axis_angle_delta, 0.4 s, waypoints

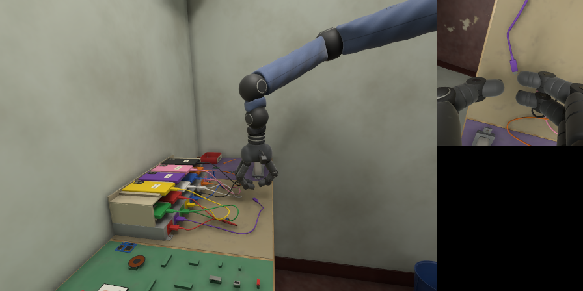R 757 -212 858, 6 -11 -99, 83 55 -1, 16, tips 0 -20 158, 15 19 160, -15 19 160. Base. Camera 495 499 1200, 49 -84 -23, -87 -49 -5

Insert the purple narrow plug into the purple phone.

position: -0.6 1.8 -5.4; rotation: 0.06 0.18 0.98 15.5; gripper: 1.4; thumb: 0.0 0.0 0.0; index: 0.0 -0.1 0.0; middle: 0.0 -0.1 0.0
base: 0.0 0.0 0.0
